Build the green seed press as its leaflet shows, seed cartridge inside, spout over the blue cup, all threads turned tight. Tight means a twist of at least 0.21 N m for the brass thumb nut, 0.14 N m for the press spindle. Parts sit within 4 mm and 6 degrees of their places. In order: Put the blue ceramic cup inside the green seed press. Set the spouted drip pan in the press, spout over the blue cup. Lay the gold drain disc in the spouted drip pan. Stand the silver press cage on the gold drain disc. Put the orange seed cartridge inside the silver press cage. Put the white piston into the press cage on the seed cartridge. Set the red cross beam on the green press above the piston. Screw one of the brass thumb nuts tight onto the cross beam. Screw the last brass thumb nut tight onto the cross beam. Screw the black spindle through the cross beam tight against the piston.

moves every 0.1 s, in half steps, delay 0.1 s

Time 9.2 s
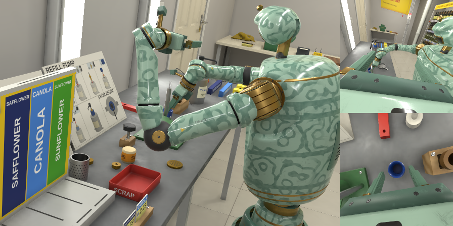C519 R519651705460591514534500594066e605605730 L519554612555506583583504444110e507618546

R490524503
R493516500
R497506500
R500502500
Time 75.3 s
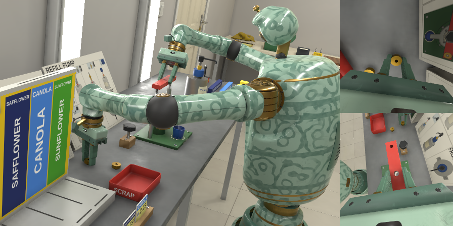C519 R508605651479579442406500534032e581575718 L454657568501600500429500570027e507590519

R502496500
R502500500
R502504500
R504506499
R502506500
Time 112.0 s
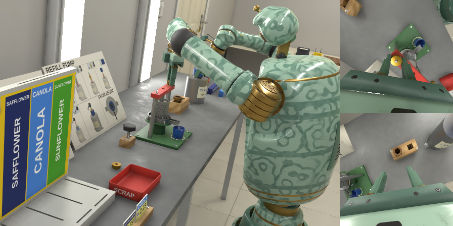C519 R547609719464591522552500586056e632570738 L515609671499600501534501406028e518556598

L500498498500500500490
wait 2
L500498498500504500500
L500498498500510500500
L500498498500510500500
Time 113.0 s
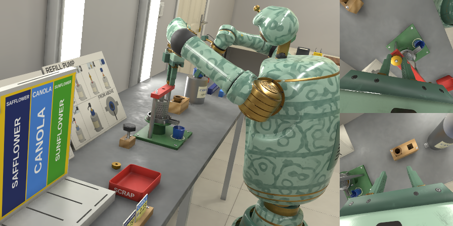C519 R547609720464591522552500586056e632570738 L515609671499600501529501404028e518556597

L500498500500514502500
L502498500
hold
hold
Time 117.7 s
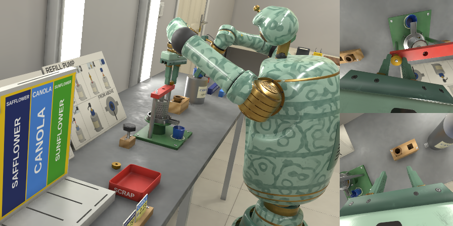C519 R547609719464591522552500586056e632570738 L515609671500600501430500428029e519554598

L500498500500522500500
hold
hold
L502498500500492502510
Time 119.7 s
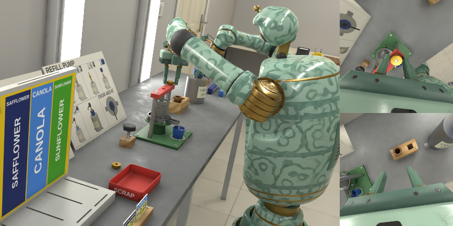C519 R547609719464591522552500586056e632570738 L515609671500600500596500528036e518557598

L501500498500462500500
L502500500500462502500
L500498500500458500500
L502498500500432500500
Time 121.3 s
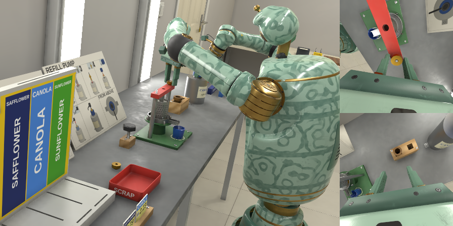C519 R547609719464591522552500586056e632570738 L515609670500600501436499577036e516560597

L500498500500514502500
L502500500500530500500
L501500498500544500500
L500498498500550500500
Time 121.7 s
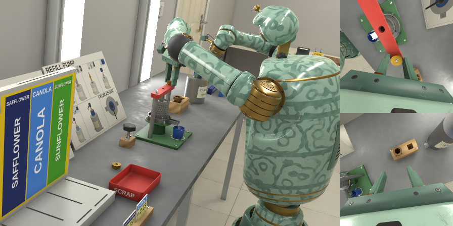C519 R547609720464591522552500586056e632570738 L515609671500600501453499588029e516560598

L502498500500550500500
L502498500500552500500
L502498500500552500500
L501498498500552500490
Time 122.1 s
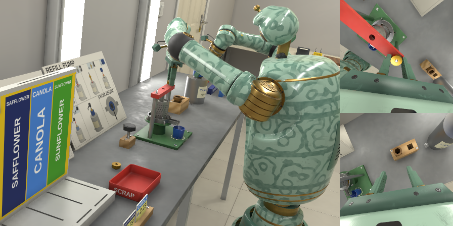C519 R547609719464591522552500586056e632570738 L515609671500600501488499599029e517559598

L501498498500550500500
L500498498500538500500
L502498500500524500500
L502498500500520500500
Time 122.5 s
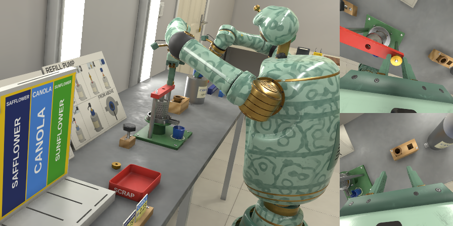C519 R547609719464591522552500586056e632570738 L515609671500600501517500599029e517558598

L502498500500518500500
L501498498500516500500
L500498498500518500500
L500498498500532500500
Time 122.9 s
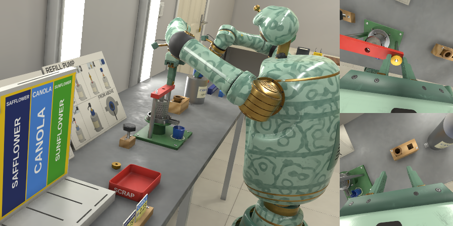C519 R547609720464591522552500586056e632570738 L515609671500600500530500595028e517558598

L500498500500544500500
L502498500500550500500
L502498500500550500500
L501498498500554500500
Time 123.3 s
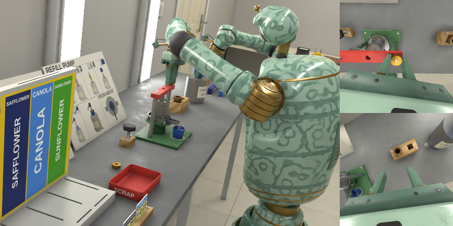C519 R547609719464591522552500586056e632570738 L515609671500600500560500580029e518557598

L502498500500552500500
L502500500500540500500
L502500500500524500500
L502500500502518500500
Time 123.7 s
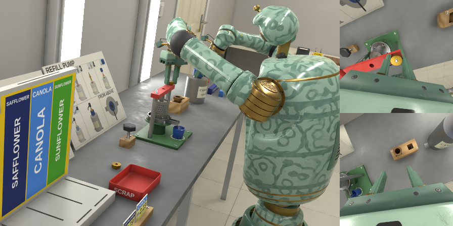C519 R547609719464591522552500586056e632570738 L515609670499600500581500559029e518557598

L500500500502518500500
L502500500500518500500
L502500500500518500500
L502498500500530500500
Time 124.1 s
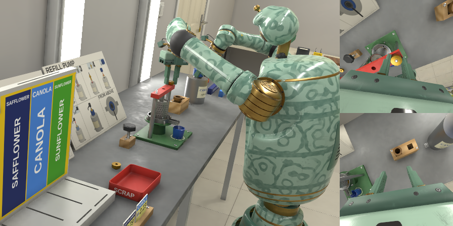C519 R547609719464591522552500586056e632570738 L515609671499600500588500548029e518557598

L502498500500544500500
L502498500500550500500
L502498500500552500500
L502498500500554500500
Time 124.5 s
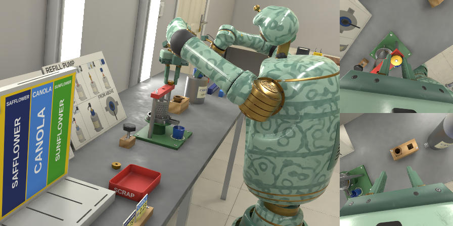C519 R547609719464591522552500586056e632570738 L515609670499600500599501515029e518556598

L502498500500550500500
L502498500500540500500
L502498500500526500500
L502500500500518500500
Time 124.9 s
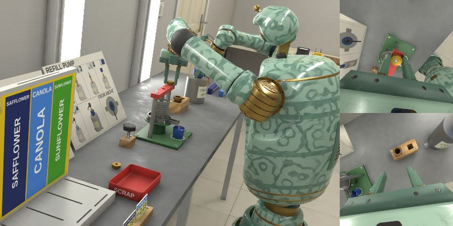C519 R547609719464591522552500586056e632570738 L515609671499600500599501486029e518556598

L502500500502518500500
L502500500500518498500
L501498498500520498500
L502498500500530500500
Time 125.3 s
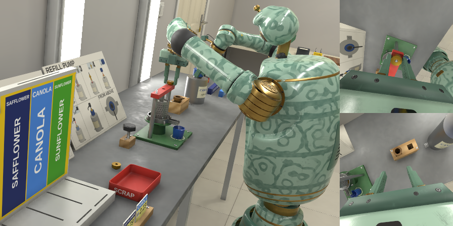C519 R547609719464591522552500586056e632570738 L515609671499600500596501473029e518555598

L502498500500542500500
L501498498500550500500
L501500498500552500500
L502500500500554500500
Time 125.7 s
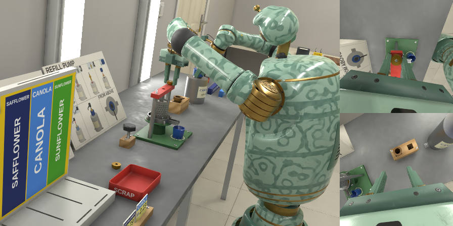C519 R547609719464591522552500586056e632570738 L515609670499600500582501443029e518555598

L502500500500552500500
L502498500500538500500
L501498498500526498500
L502498500500520498500
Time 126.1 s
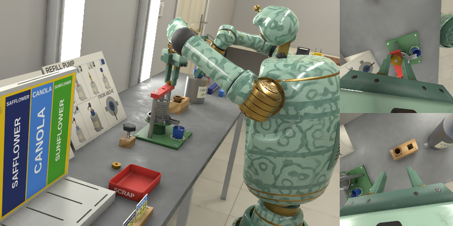C519 R547609719464591522552500586056e632570738 L515609671499600500562501421029e519555598

L502498500500518500500
L502498500500516500500
L501498498500518500500
L501498498500532500500
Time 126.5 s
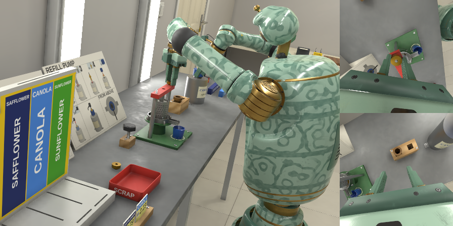C519 R547609720464591522552500586056e632570738 L515609671499600500551501414029e519555598

L501498498500544500500
L501498498500550500500
L501500498500550500500
L501500498500554500500
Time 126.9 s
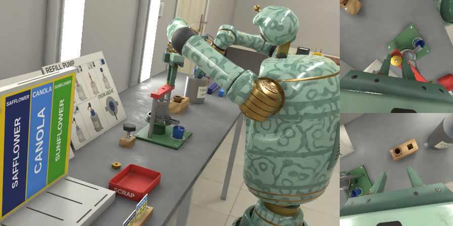C519 R547609720464591522552500586056e632570738 L515609671499600501519501402029e519554598

L501498498500550500500
L501498498500538498500
L501498498500526500500
L502498500500520500500
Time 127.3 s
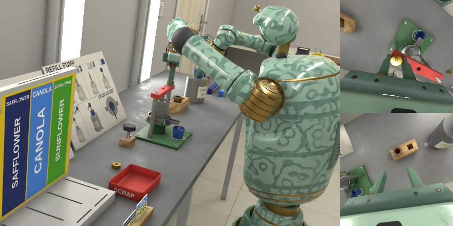C519 R547609720464591522552500586056e632570738 L515609671499600501490501400029e519554597

L501498498500518500500
L501500498500518500500
L500500498500520500500
L500498498500532500500
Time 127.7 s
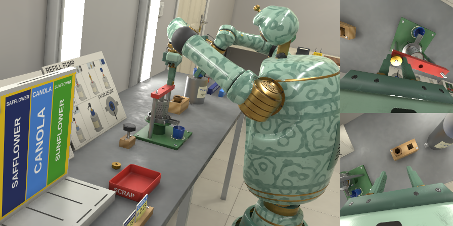C519 R547609720464591522552500586056e632570738 L515609671499600501476501403029e519554597

L502498500500544500500
L502498500500550500500
L501498498500546500500
L500498500500530500500
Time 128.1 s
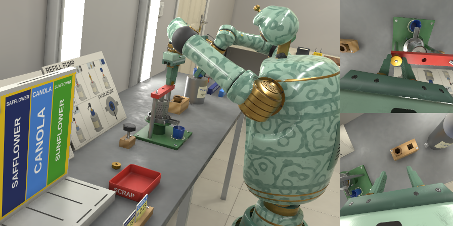C519 R547609719464591522552500586056e632570738 L515609671499600501446500416029e519554597

L500500500500494500500
hold
hold
hold
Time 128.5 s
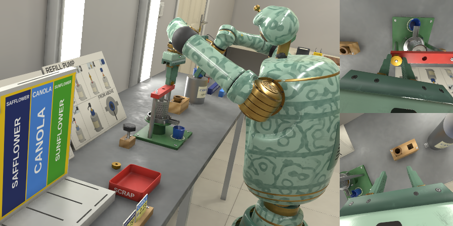C519 R547609719464591522552500586056e632570738 L515609671499600501448500414028e519554598

hold
L502498500500506500500
L502498500500510500500
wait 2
L502498500500512500500
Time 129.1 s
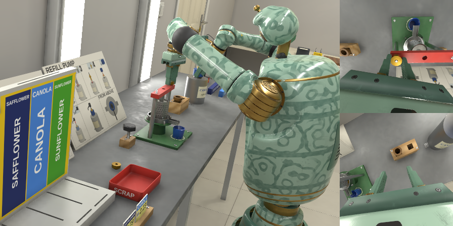C519 R547609719464591522552500586056e632570738 L515609671500600501446500416028e519554598

L502498500500518500500
L502498500500514500500
hold
hold
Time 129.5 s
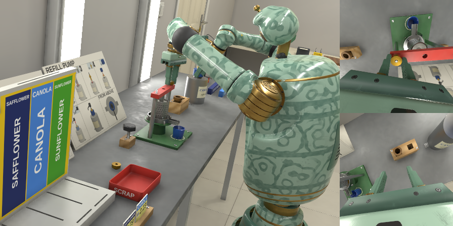C519 R547609719464591522552500586056e632570738 L515609671500600500439500421029e519554598

L500500500500508500500
L500500500502516500500
hold
L502498500500506500500
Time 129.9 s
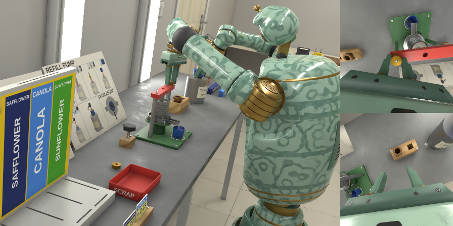C519 R547609719463591522552500586056e632570738 L515609671500600501434501425029e519554597

hold
hold
L502498500500516500500
L502498500500530500500
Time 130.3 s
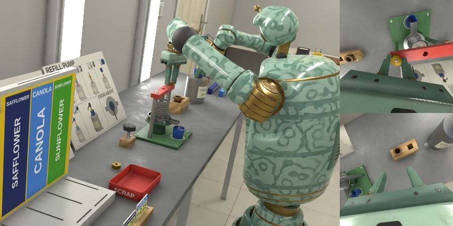C519 R547609719464591522552500586056e632570738 L515609671500600501433501426029e519554598

L502498500500524500500
hold
hold
L502500500500492502510
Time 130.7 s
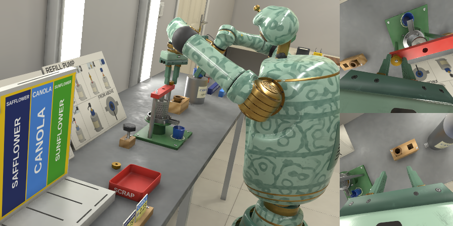C519 R547609719464591522552500586056e632570738 L515609671500600501424500435029e519554598

L502500500500476502507
L502498500500440500500
L500498498500406500500
L500500498500390500500
